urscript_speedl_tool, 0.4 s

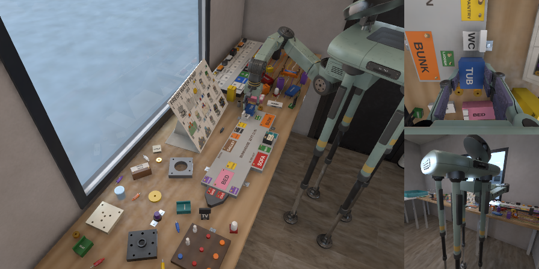R 258 957 1232, 0 100 0, -89 0 45, 47. Base. Camera 1814, 0 69 73, 100 0 0

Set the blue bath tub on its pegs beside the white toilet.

speedl(in_tool([-0.001, -0.001, 0.019, 0.00, 0.00, 0.00]), a=5)
rq_move(176)
set_base([0.000, 0.000, 0.000])
